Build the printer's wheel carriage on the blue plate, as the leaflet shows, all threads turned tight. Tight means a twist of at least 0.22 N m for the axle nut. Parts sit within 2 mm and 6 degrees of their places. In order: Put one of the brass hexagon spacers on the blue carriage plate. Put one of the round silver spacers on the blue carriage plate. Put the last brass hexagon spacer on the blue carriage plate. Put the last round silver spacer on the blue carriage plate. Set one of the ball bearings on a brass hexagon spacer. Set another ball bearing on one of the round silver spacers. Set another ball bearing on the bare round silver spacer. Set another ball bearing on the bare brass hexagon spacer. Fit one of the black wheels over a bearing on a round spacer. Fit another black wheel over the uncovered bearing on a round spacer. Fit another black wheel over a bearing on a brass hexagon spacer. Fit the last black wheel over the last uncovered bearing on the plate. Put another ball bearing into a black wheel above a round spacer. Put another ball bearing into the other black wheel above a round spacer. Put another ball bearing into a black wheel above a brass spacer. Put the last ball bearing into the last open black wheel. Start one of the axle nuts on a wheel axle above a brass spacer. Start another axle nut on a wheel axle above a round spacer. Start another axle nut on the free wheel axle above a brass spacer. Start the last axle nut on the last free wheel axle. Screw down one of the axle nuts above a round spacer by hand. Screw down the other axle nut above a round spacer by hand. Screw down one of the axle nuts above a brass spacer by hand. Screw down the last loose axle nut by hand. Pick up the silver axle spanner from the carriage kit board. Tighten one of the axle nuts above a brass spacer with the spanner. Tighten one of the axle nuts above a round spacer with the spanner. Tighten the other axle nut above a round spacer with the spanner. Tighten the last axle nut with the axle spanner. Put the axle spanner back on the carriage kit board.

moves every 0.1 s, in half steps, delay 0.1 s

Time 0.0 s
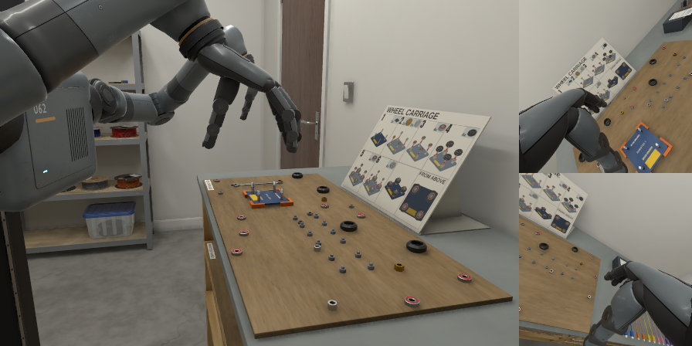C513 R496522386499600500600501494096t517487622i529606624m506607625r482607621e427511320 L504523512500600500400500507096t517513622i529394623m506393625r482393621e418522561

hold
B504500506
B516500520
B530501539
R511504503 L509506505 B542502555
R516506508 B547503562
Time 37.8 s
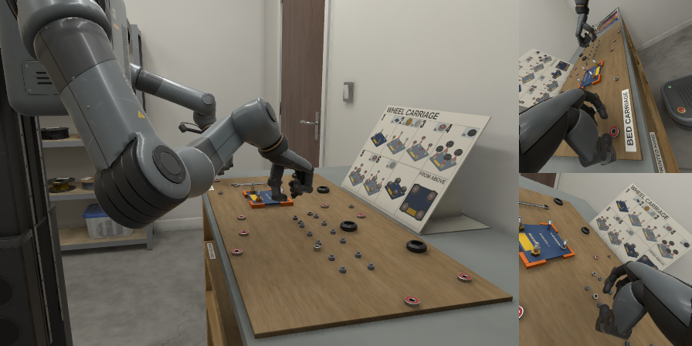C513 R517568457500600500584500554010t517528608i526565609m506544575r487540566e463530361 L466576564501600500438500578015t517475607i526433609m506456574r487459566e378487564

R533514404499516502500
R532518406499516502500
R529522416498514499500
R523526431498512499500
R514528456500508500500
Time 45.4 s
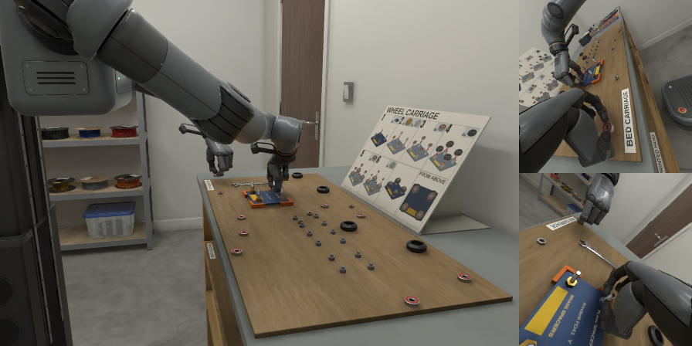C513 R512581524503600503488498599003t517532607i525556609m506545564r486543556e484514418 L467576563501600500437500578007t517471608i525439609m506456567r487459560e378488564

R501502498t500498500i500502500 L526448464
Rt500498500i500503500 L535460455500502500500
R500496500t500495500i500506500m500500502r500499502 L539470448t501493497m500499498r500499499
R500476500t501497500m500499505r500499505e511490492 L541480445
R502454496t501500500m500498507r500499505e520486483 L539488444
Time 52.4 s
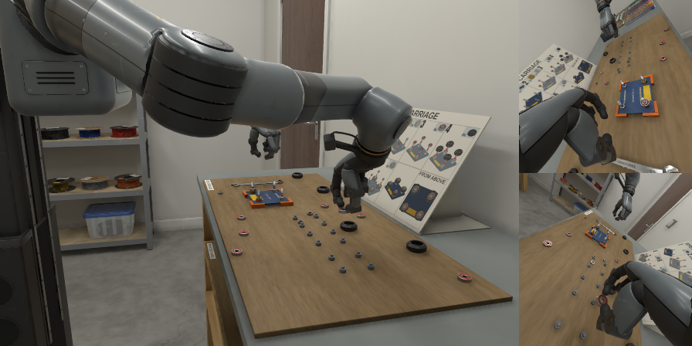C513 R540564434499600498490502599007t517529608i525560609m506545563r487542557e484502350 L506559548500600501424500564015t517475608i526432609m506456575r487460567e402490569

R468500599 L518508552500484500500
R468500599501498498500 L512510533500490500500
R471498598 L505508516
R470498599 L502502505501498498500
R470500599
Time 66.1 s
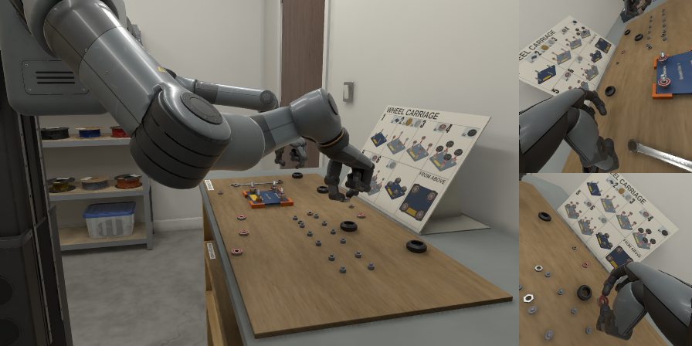C513 R544564447500600498587501549007t517529608i525560610m506545563r486543557e477516356 L528569560500600500417500555027t517484608i527424609m506456575r487460567e422503563

R435500581499512502500 L534520581503490499500
R435500581500512500500 L529520570502492501500
R433500580500512500500 L519522546500494500500
R433500580500510500500e501522566 L510522524501496498500
R432500582500510500500e502518569 L503514511
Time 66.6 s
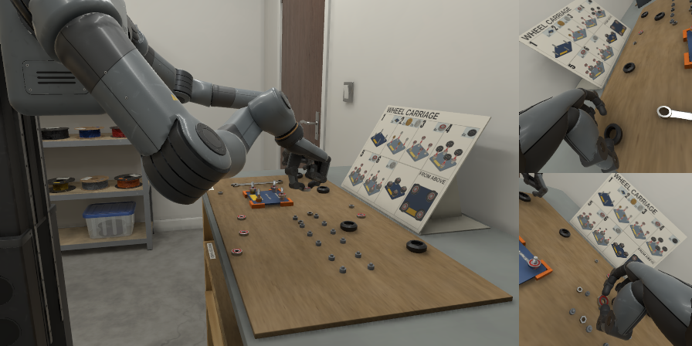C513 R524563471500600499592501538007t517529608i525560610m506545563r486543557e476527375 L535576578501600499413501549027t517484608i527424609m506456575r487460567e437505557

R432500582500510500500
R433502580500508500500
R434504578500506500500
R440508570500506500500
R450514560500506500500
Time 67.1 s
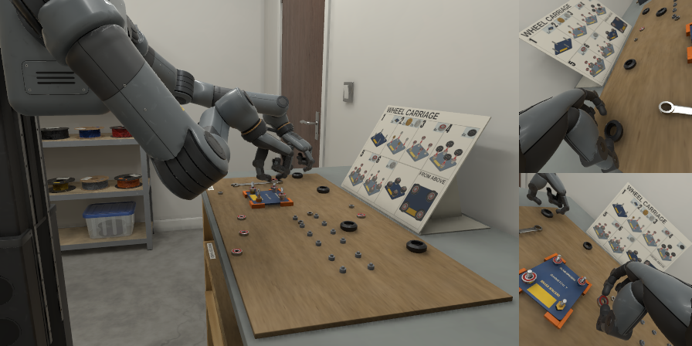C513 R507564490500600499595500532007t517529608i525560610m506545563r486543557e474530391 L535576578501600500413501549027t517484608i527424609m506456575r487460567e437505557

R466520539
R481520519500502500500
R492514507
hold
hold
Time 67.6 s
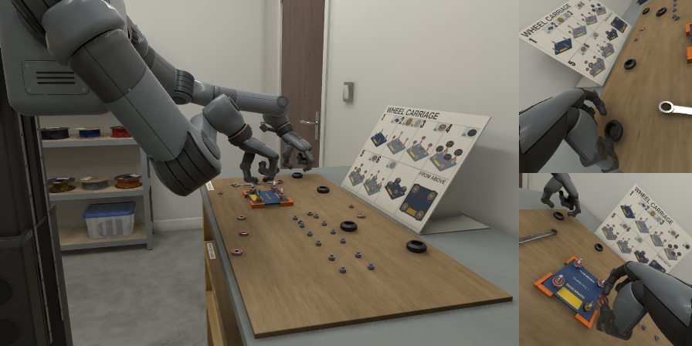C513 R501568497501600498596500529007t517529608i525560610m506545563r486543557e470532400 L535576578501600500413501549027t517484608i527424609m506456575r487460567e437505557

hold
hold
hold
R501500498
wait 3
R496506507502500501500e504498502 L499510497
R491514513505500503500e500498504 L499520497
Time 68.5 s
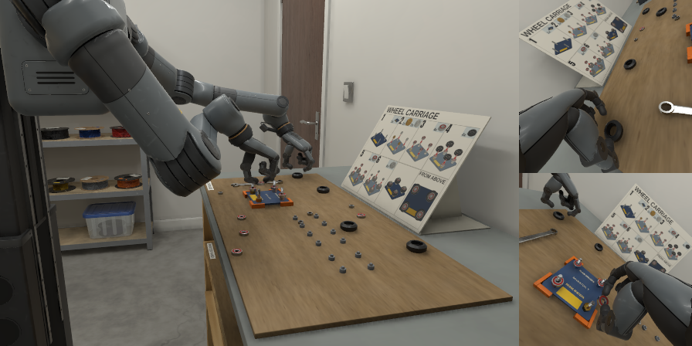C513 R501568497500600499596500529007t517529608i525560610m506545563r486543557e471532400 L535577578501600500413501549027t517484608i527424609m506456575r487460567e438505557

R494514511 L501524498
R498512504 L502522501t500497500i500503500
R500510500 L500518500t500495500i499505500
R498508499 L500510500
R498508499 Lt500496500i499505500
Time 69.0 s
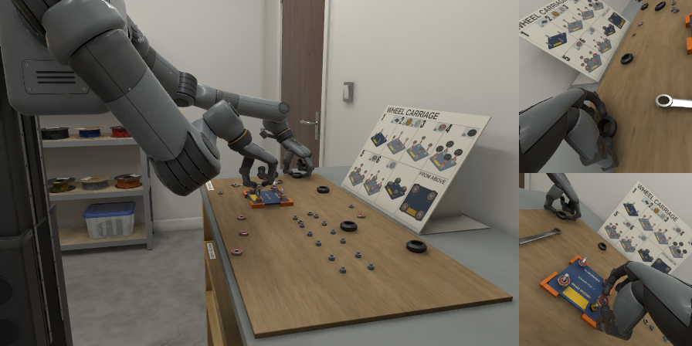C513 R500572499499600501596500529007t517529608i525560610m506545563r486543557e470532401 L536582578501600500413501549022t517480608i526428609m506456575r487460567e440507555

R500508500 Lt500502500i500501500
R500504500 Lt501499500i500503499m500500499r500500499
L500502500t501496499i500505498m500500497r500500497
Lt501494499i500505498
Lt500494499i499507498m500500497r500500497
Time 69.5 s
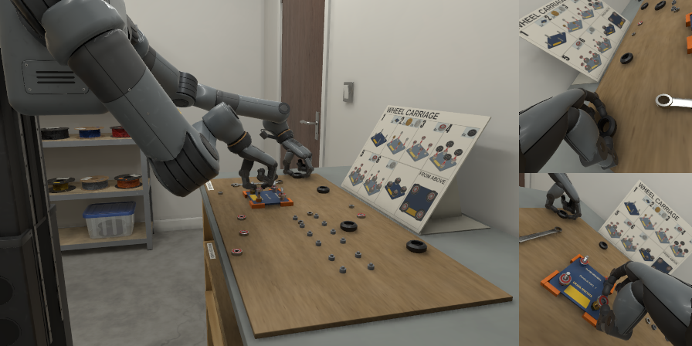C513 R500573499499600501596500529007t517529608i525560610m506545563r486543557e470532401 L535582578501600500413501549020t517479607i526430609m506456572r487460564e440507555

R500502500t502508497i500492496 Lt500493499i499508498m500500497r500500497
R500514500t502510496i499490495 Lt501491498i499509497m500500497r500500497
R500524500t501507497i499493496 L500498500m500500497r500500497
R500524500t500503499i500497499 L500490500t502490498i499510497m500500497r500500497
R500516500t500499500i500501500 L499476497m500500497
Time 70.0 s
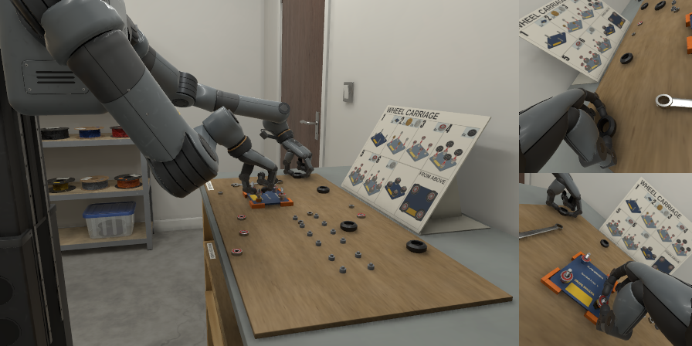C513 R500577499499600501596500529007t516529608i525560610m506545563r486543557e469532400 L536581578501600500413501549019t516479608i526430609m506456568r487460560e440507555

Rt500498500i500502500 L496454491m500500497r500499497
R498502499t500497500i500503500 L491438484
R498502499t500495500i500507500m500499503r500499503 L482434461m500500497
R498498499t500498500i500504500m500499507r500498506 L473438436499500502500m500499498r500499499e440474536
R498476499t501494500i501508499m500499509r500497507 L467456417e438474531
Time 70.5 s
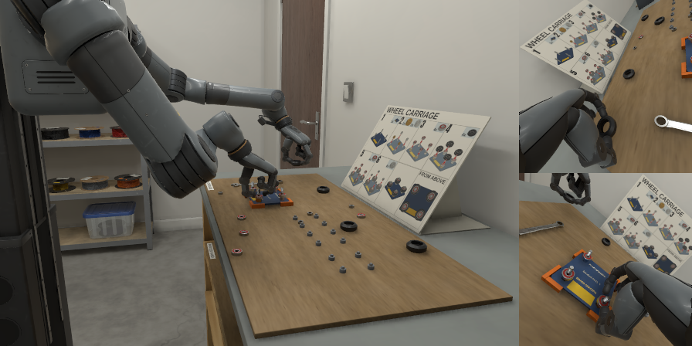C513 R500578499499600501596500529013t516525608i526565610m506544565r487543558e469533400 L533568572501600501413501549019t516479608i526430609m506456564r487459557e431504561

R505456496t501490501i501511499m500500506r500498506 L463472403
R523446478500498500500t501492501m500500505r500499504 L461486398
R542450459t500496500 L461494398
R562466442500494500500t500500499r500500502e528486447 L461502398
R572486432500490500500e527482435 L462504401
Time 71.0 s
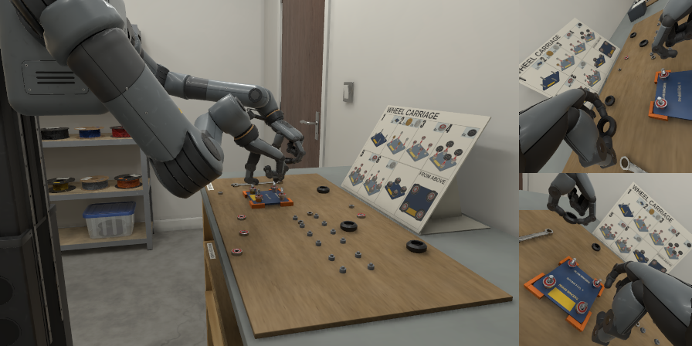C513 R506567493499600501595500530027t517516608i527576609m506543574r487540566e471532397 L523563546501600501413500548020t516479608i526430609m506455563r487458557e416499566

R577498428500488500500e521482430 L465506411500502500500
R575504427500486500500e516480431 L471508426
R574506428498484499500e515478433 L480514449
R577508428498482499500e514474435 L488516471
R576508429500482500500e512472439 L495512488
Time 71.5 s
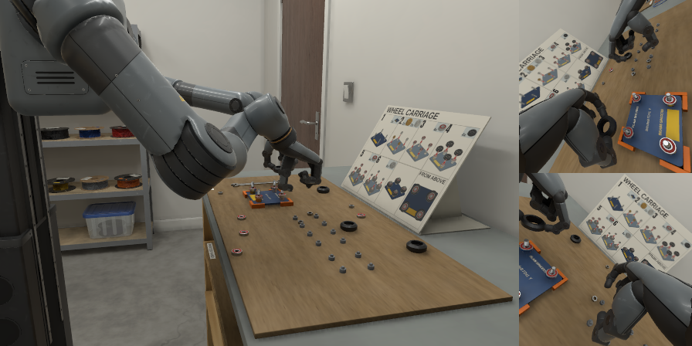C513 R528567473499600500590501544027t517517608i527576609m506543575r487540567e478525376 L516566527501600501413500549020t516479608i526430609m506455563r487458557e411503565

R577508428500480500500e512468443
R577508428501480498500e513464450
R577508428501480498500
R575508427498480499500
R574508428498480499500
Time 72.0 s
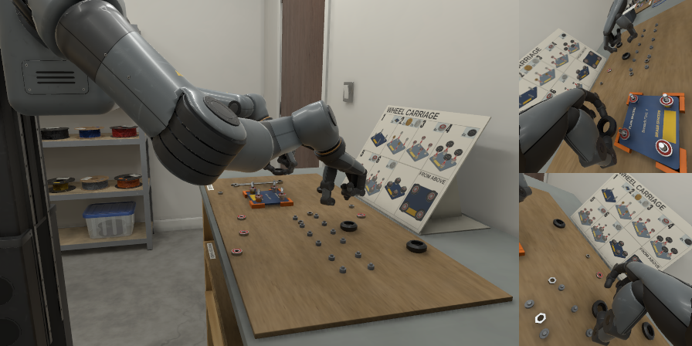C513 R548570455499600499581501559027t517517608i527576609m506543575r487540567e481517365 L516566526501600501413500549020t516479608i526430609m506455563r487458557e411503564

R576508429500480500500
R577508428500480500500
R575510427499482497500
R573512430499486497500
R565516437500488500500 L500500500t503490497r500499500
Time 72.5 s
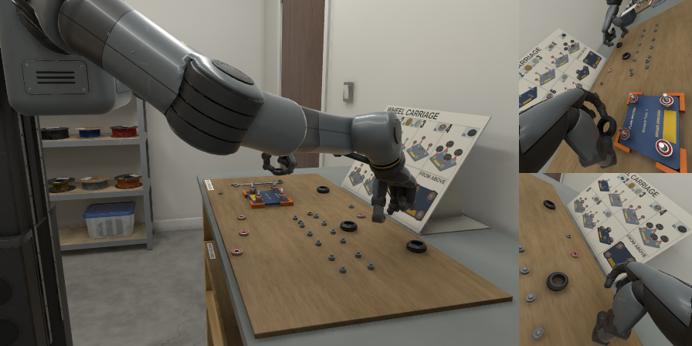C513 R570573434500600498568501573027t517517608i527576609m506543575r487540567e488506361 L516566526501600501413500549020t516479608i526430609m506455563r487458557e411503564

R555518448500490500500
R534524466500492500500
R518524483
R506514494498498499500
hold
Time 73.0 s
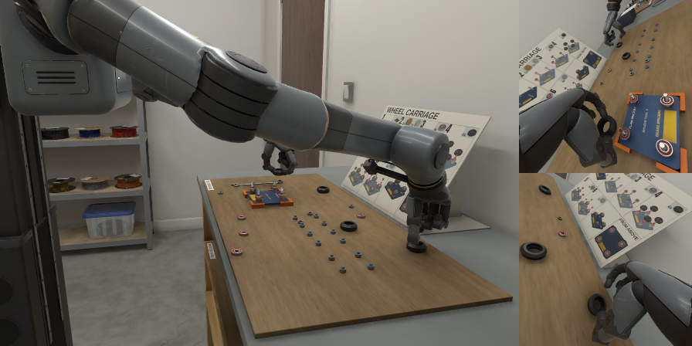C513 R579578426499600499564502577027t517517608i527576609m506543575r487540567e491505366 L516567526500600501413500549019t517478608i526430609m506455563r486457557e411503564

hold
hold
R500502500
hold
R500506500 L493506496
R500514500 L481516490
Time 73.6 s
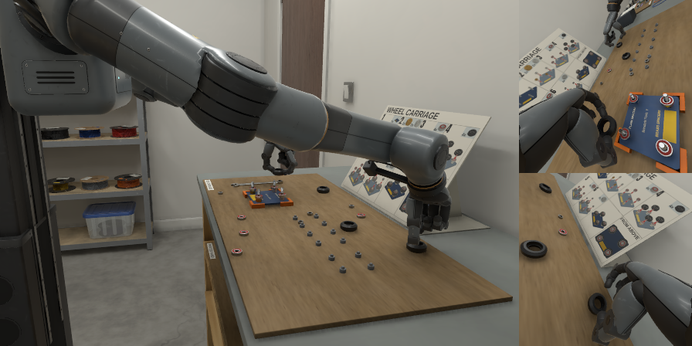C513 R579578426499600498564502577027t517517608i527576609m506543575r487540567e491505366 L516567526500600501413500549019t517478608i526430609m506455563r486457557e411503564

R500522500 L477526488
R500524500 L486532493
R500520500t500505500i500495500 L496528498
R500514500 L502522501
R500508500i500495500 L500516500
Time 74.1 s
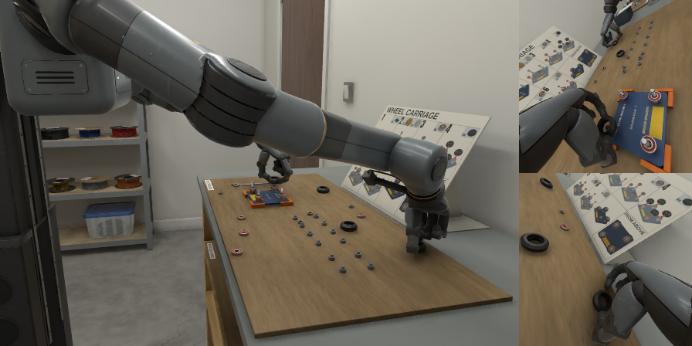C513 R579584426499600498564502577024t517519608i526574609m506543575r487540567e491507369 L513573524500600501413500549019t517478608i526430609m506455563r486457557e409506563

Rt500503500i500495500 L500512500
Rt500500499i500498499r500500499 L497508501
Rt501504499i500495498m500500497r500500497
Rt501507498i500492497 L500500500
Rm500500497r500500497
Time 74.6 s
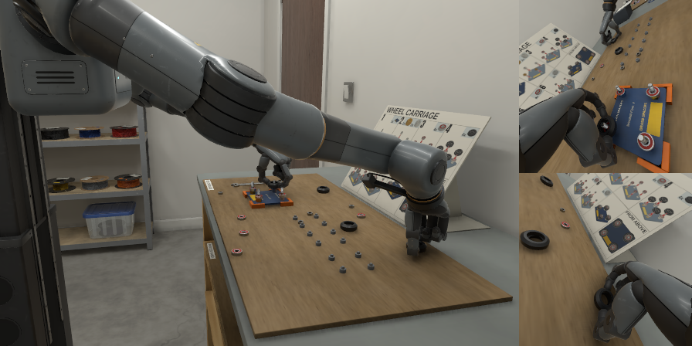C513 R579584427499600498564502577021t517520607i526571608m506543574r487540566e491507369 L513576524500600501413500549019t517478608i526430609m506455563r486457557e409507562

Rt501509498i500491497m500500497r500500497
Rm500500497r500500497 L500502500t501495499i499505498
Rt501509498m500500497r500500497 L500504500t501500500i500501500
R500494500m500500497r500500497 L500504500t500501500i500499500
R500482500 L500504500t500502500i500499500
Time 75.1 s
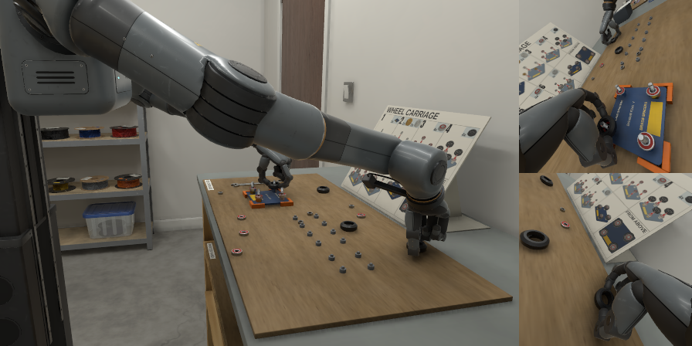C513 R579584427499600498564502577019t517522607i526570608m506543569r487540561e491507369 L513576525500600501413500549021t517479608i526429610m506455563r486457557e409507562

R498464504m500500497r500501497 Lt500503500i500498500
R494446508 Lt500503500i500498500
R484434521 Lt500505499i500495499m500501504r500501504
R469432538500502500500m500501498r500501499e498478470 Lt500502499i500496499m500502507r500501505
R456442558500504500500 L498488499i500498499m500502507r500501505
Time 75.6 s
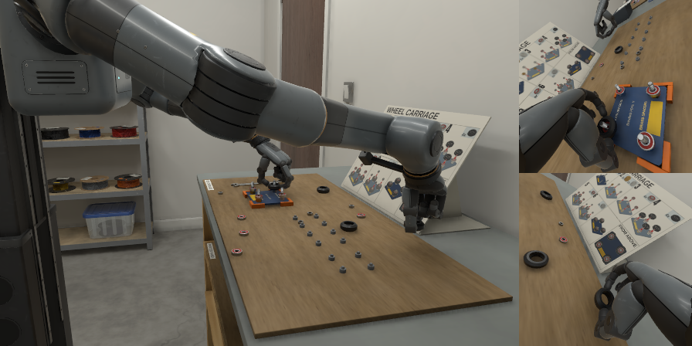C513 R577572430500600498564502577019t516522607i526570608m506543565r487541557e490504364 L513577525500600501413500549027t517483608i527425609m506456565r487458559e409508562

R446460571500504500500 L500466500m500500507r500501505
R441478577502504501500 L502444508r500501504
R437488580502506501500 L507428522500502500500m500499503r500501504
R436496582499506502500 L515430544500504500500m500500502
R439500581500506500500 L522448570499506502500
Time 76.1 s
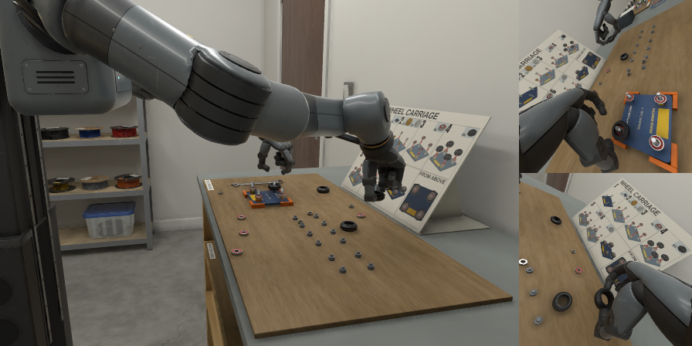C513 R561564449500600498568501574019t516522607i526570608m506544564r487542557e489505362 L514564527501600501413500550027t517484607i527424609m506456574r487459566e409502565

R439502581500506500500 L529472590499506502500
R439502581500506500500 L533488597500508500500
R438500583500506500500e501522541 L530498593500508500500
R436500582500506500500 L527502582500506500500
R438498578500506500500 L520506565500506500500
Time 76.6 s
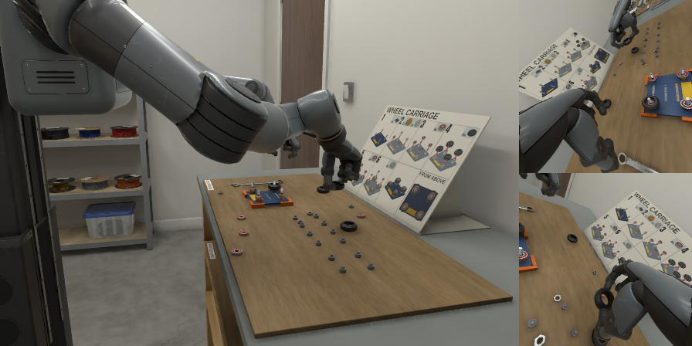C513 R544564471500600498572501570019t516522607i526570608m506544564r487542557e488512371 L521559551500600500417500556027t517484607i527424609m506456575r487459566e413494568

R437500580500506500500 L514508546
R437502580500506500500 L507508524
R438502578500506500500 L502504510
R442506576 L499500502
R448510568502504501500e493510555
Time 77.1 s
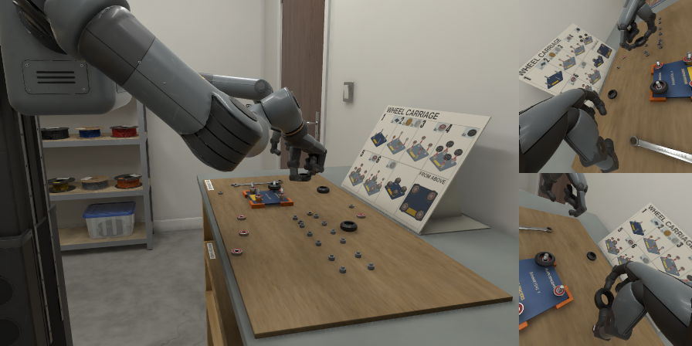C513 R527564492500600498576501565019t516522607i526570608m506544564r487542557e486518386 L523560560500600500418500557027t517484607i527424609m506456575r487459566e418496567

R459516551
R474520532 L501500498500502500500
R488518514
hold
hold
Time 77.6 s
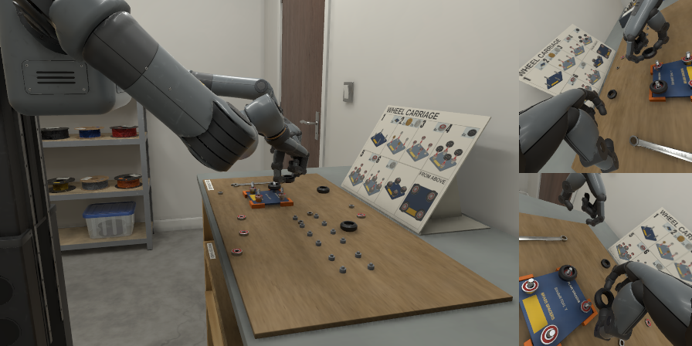C513 R520568501500600499577501564019t516522607i526570608m506544564r487542557e484521397 L523560560500600500419500558027t517484607i527424609m506456575r487459566e418496567

hold
hold
R486514504
R473526508
R478532507
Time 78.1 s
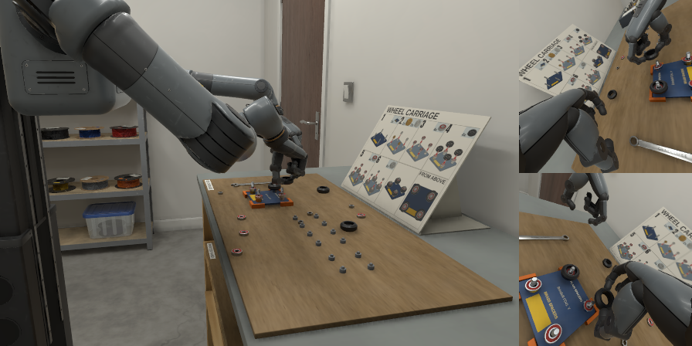C513 R518570502500600499577501564019t516522607i526570608m506544564r487542557e484521397 L523560559500600500419500558027t517484607i527424609m506456575r487459566e418496567

R495530502
R498526499
R500518500 L500500500
R501514498500502500500
R500510500
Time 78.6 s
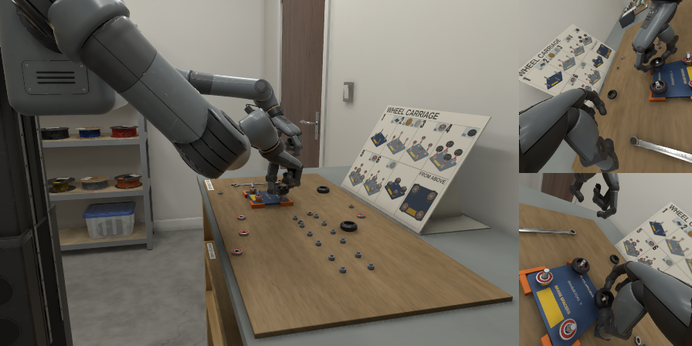C513 R516577502500600499577501564019t516522607i526570608m506544564r487542557e481524398 L523560560500600500419500558027t517484607i527424609m506456575r487459566e418496567

hold
R500500500
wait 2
R501502498t501504499i499495499 L516506483500502500500
R500506500t501500500i500499500 L531514467500506500500
Rt500499500i500501500 L545520454500514500500
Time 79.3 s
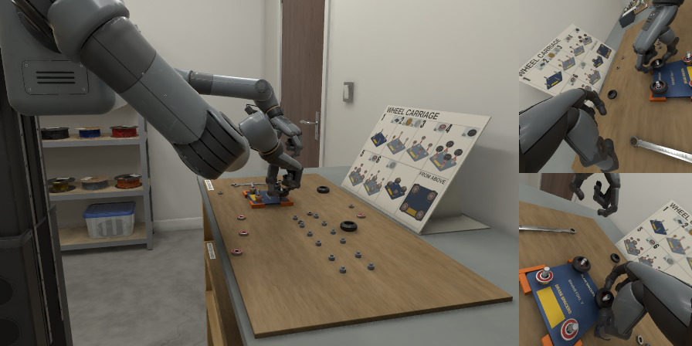C513 R516578502500600499577501564019t516522607i526570608m506544564r487542557e480524398 L524561559500600500419500558027t517484607i527424609m506456575r487459566e419497566

R501504498t500498500i500501500 L550524448500518500500
Rt499497499i500502499 L552524444501522498500
Rt500497500 L551524446501526498500
Rt500496500i500503500 L550524445501526498500
R500496500t500498500m500499503r500499503 L550526445500526500500
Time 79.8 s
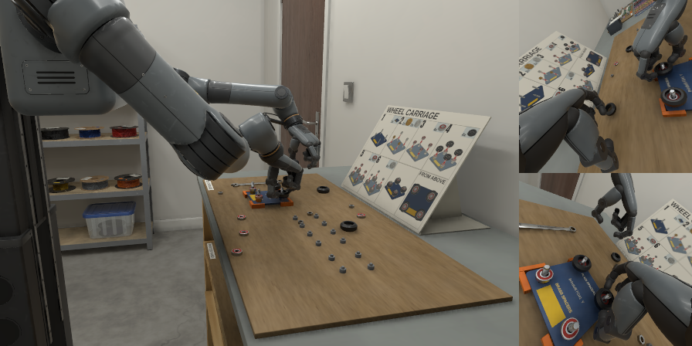C513 R516579502500600499577501564024t516518607i526573608m506544564r487542557e480524398 L539568544501600500432501574027t517484607i527424609m506456575r487459566e439505556

R500476500m500500506r500499505 L550528448500524500500
R502456496t501500500m500500506r500500506e515486492 L546526452501520498500
R517450477500498500500m500500506r500499506 L530526464501514498500
R531454455m500500505r500499505 L517522480500510500500
R545472436498496499500m500500504 L506514492
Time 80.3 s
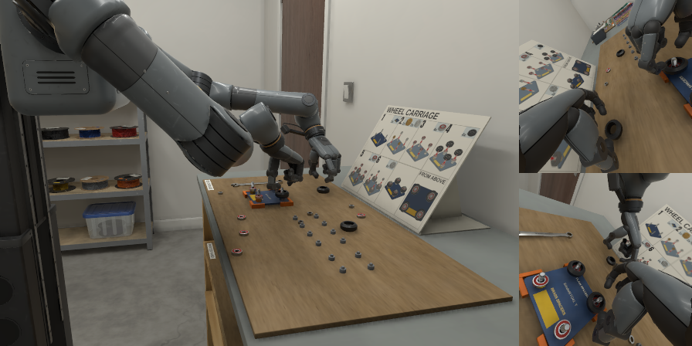C513 R518570499500600499577500564027t517517607i527575609m506544571r487541564e484521393 L550575532501600500447501585027t517484607i527424609m506456575r487459566e455507544

R554492424500492500500m500500503r500500502
R557506417500492500500
R556510419500490500500e508478434
R557512419500490500500e508474438
R558514420500490500500
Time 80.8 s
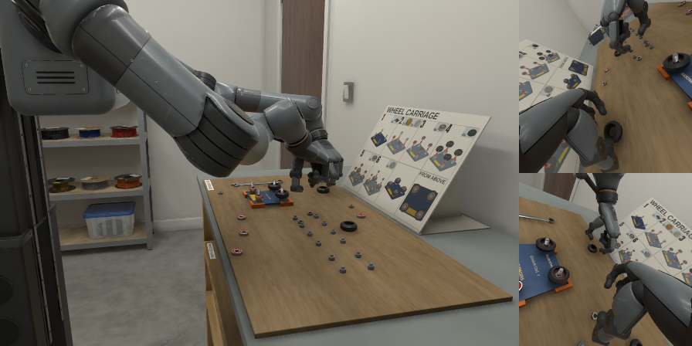C513 R532569481500600499572501569026t517517607i527575609m506544575r487540567e486518379 L551576532500600500448501585027t517484607i527424609m506456575r487459566e456507543

R556518421500490500500
R556518421500490500500
R552520428500492500500
R543520439500494500500
R529522459500494500500
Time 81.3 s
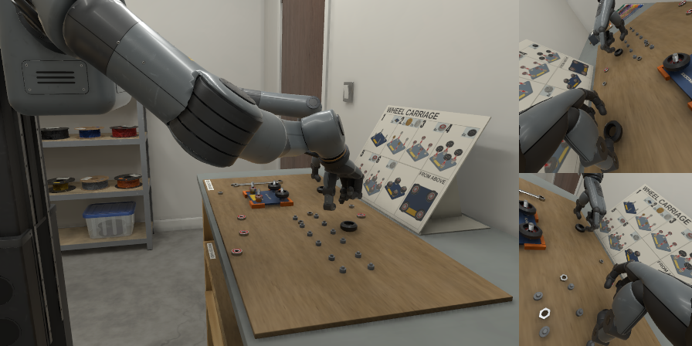C513 R547574460500600499566501575026t517517607i527575609m506544575r487540567e486512366 L551576532500600500448501585027t517484607i527424609m506456575r487459566e456507543

R516520479
R507514490
hold
hold
hold
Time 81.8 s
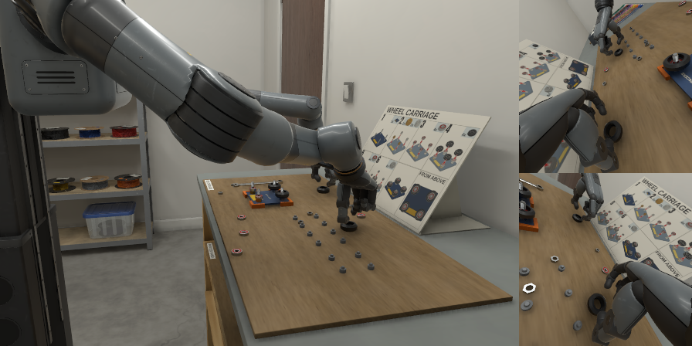C513 R551578454500600499564501577026t517517607i527575609m506544575r487540567e486511364 L551576532500600499448501585027t517484607i527424609m506456575r487459566e456507543

hold
R500510500
R500522500
R500526500
R499522502t500503500i500498500
R497516501t500505500i500495500
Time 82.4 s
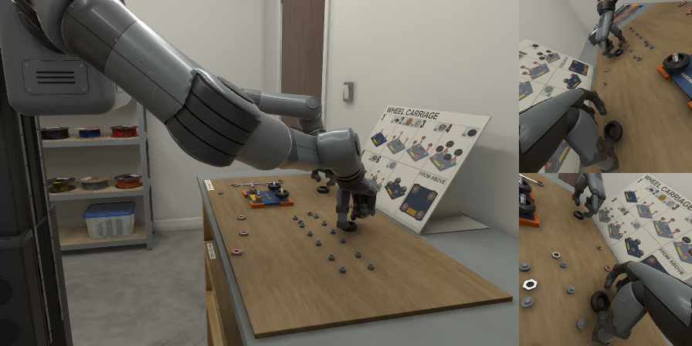C513 R552582454500600499564501577026t517517607i527575609m506544575r487540567e486512365 L551576532500600499448501585027t517484607i527424609m506456575r487459566e456507543

R498510499
R501504498t500504500i500495500
Rt501500500i500499500
Rt501503499i500496498m500500498r500500498
Rt501507498i500493497m500500497r500500497
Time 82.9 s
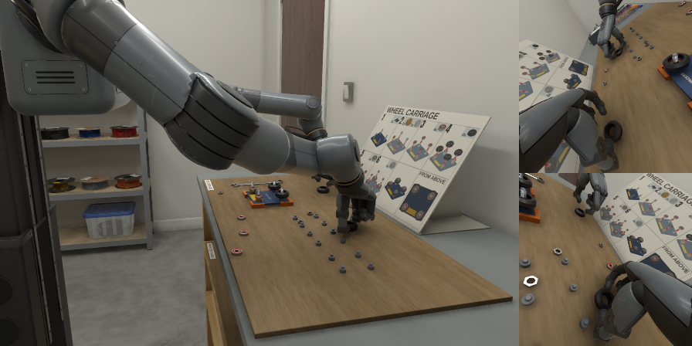C513 R551584454500600499564501577021t517520607i526571609m506544575r487540567e485513366 L551576532501600500448501585027t517484607i527424609m506456575r487459566e456507543

Rt500508498i499492497
Rt500509499i499491498m500500497r500500497
Rm500500497r500500497
Rm500500497
R500500500t502509498m500500497r500500497
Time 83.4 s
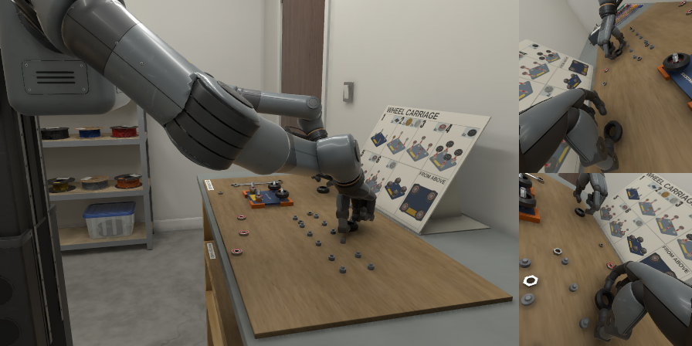C513 R551584455500600499564501577019t516521607i526570609m506544570r487540562e485513366 L551576532500600499448501585027t517484607i527424609m506456575r487459566e456507543

R500490500
R499476502m500500497r500500497
R495456504
R486440513m500500497r500501498e512476486
R469432529
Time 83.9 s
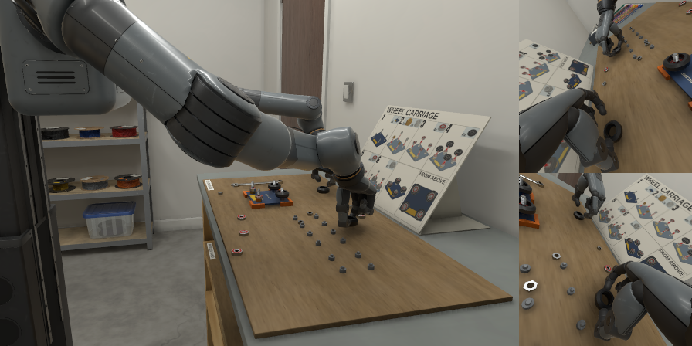C513 R551578455500600499564501577019t517522607i526570609m506544566r487540558e487510363 L551576532500600499448501585027t517484607i527424609m506456575r487459566e456507543

R451438546
R439454560m500501498r500501499
R432470568499498502500
R426484572
R426492572
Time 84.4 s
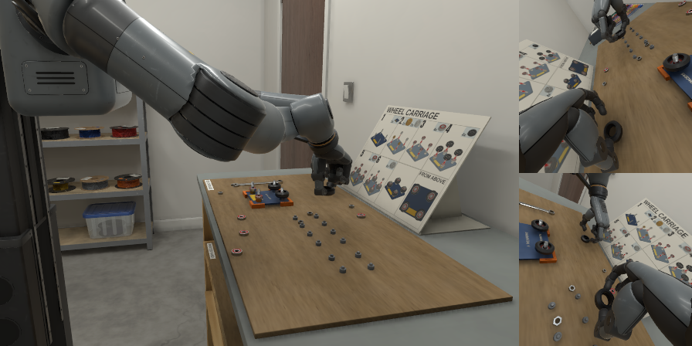C513 R538566467500600499564501577020t517522607i526570609m506545563r487542557e487511366 L551576532500600500448501585027t517484607i527424609m506456575r487459566e456507543

R424500571
R424500571
R424502571
R427504570e496518554
R432508564
